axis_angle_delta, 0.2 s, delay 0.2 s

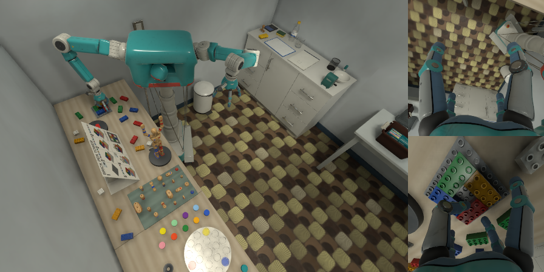R 31 -506 44, 2 1 -100, -52 85 0, 32, tips 0 -22 122, 76 0 122, 0 23 122, -75 0 122. L 431 353 517, 0 0 -100, -1 -100 0, 126, tips 0 73 123, 73 0 123, 0 -73 123, -73 0 123. Base. Camera 1194 79 1321, -53 12 -84, 12 99 7

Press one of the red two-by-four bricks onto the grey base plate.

right position: -0.1 0.0 0.1; gripper: 3.7; thumb: 0.0 -0.3 0.1; index: 1.8 0.0 -1.1; middle: 0.0 0.3 0.1; ring: -1.9 0.0 -1.2
left position: 0.0 0.0 0.0; rotation: 0.17 0.98 -0.11 0.1
base: 0.0 0.0 0.0
